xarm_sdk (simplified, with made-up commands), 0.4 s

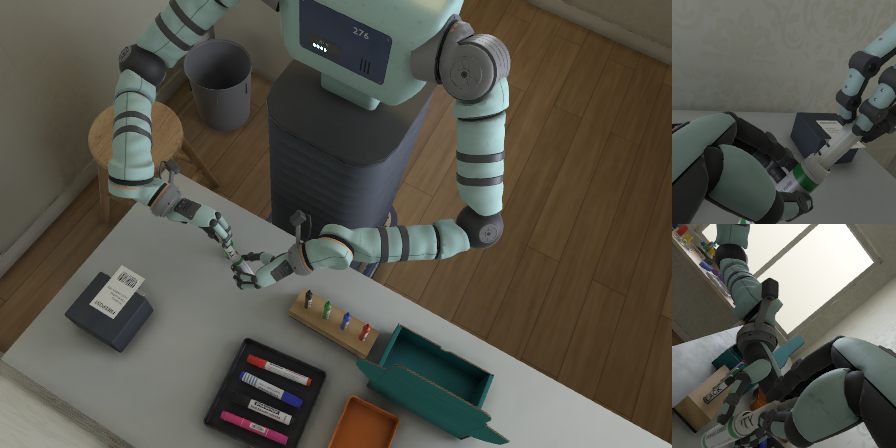R 463 -33 205, 1 51 -86, -6 86 51, 7, tips 13 28 104, 17 47 105, 3 48 105. L 471 8 145, 0 -85 -53, -100 0 0, 16, tips 12 -23 105, 19 -51 106, 3 -53 104. Base. Camera 799 304 1181, -44 -15 -89, -49 87 9
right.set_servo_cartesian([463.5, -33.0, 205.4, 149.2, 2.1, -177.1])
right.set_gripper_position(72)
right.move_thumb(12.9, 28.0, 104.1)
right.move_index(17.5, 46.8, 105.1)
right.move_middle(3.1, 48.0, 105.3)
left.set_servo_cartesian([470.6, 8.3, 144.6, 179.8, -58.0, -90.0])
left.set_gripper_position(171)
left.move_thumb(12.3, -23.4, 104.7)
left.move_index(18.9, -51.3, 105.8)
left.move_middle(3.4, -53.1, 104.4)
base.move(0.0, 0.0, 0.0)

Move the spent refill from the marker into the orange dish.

right.set_servo_cartesian([461.1, -60.8, 252.0, 149.1, 2.1, -177.1])
right.set_gripper_position(0)
right.move_thumb(13.2, 36.1, 101.9)
right.move_index(17.1, 41.7, 103.2)
right.move_middle(3.6, 45.4, 103.9)
left.set_servo_cartesian([470.5, 8.4, 144.7, 179.8, -58.0, -90.0])
left.set_gripper_position(10)
left.move_thumb(15.3, -42.6, 98.6)
left.move_index(17.2, -36.5, 100.2)
left.move_middle(2.9, -49.0, 102.9)
base.move(0.1, 0.0, 0.0)
